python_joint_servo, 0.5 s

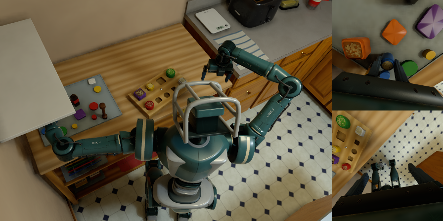R joints 149 28 -122 100 -41 87 -125, 386 -123 291, 1 0 -100, 0 -100 0, 110. L joints 93 104 -94 75 90 -88 -61, 246 701 42, 1 1 -100, -52 -85 -1, 34. Torso joints 328. Base. Camera -431 215 1299, 52 -8 -85, 0 -100 10
right.servo_j([2.605, 0.497, -2.121, 1.743, -0.717, 1.520, -2.179])
right.gripper.move(0.110)
left.servo_j([1.622, 1.824, -1.646, 1.307, 1.567, -1.529, -1.069])
left.gripper.move(0.034)
torso.move(0.328)
base.move(0.000, 0.000, 0.000)

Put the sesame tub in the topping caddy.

left.servo_j([1.630, 1.822, -1.537, 1.358, 1.538, -1.643, -1.022])
left.gripper.move(0.000)
